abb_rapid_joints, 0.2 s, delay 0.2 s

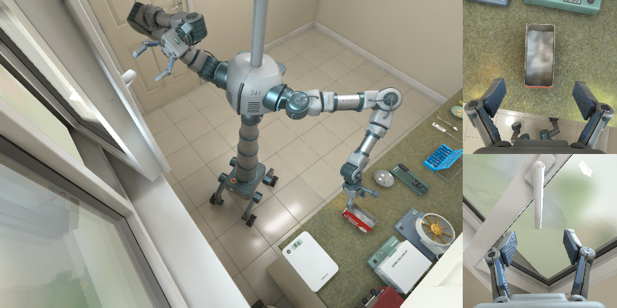R joints 152 40 -90 119 -118 86 35, 411 -125 1703, 100 -2 0, -2 -71 71, 70. L joints 70 124 -109 124 38 -54 102, 140 670 1042, 12 52 -85, 97 -24 -1, 96. Torso joints 544. Base. Camera 752 374 2140, -42 -29 -86, -53 85 -2
T_ROB_R: MoveAbsJ [152.4,40.0,-89.8,118.9,-117.5,86.1,35.3], vmax, fine, tool0;
T_ROB_R: g_MoveTo 70.2;
T_ROB_L: MoveAbsJ [70.0,123.9,-109.4,123.9,38.0,-54.4,102.4], vmax, fine, tool0;
T_ROB_L: g_MoveTo 95.7;
Set_torso [543.8];
Set_base [0.0,0.0,0.0];

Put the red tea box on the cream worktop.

Stop;
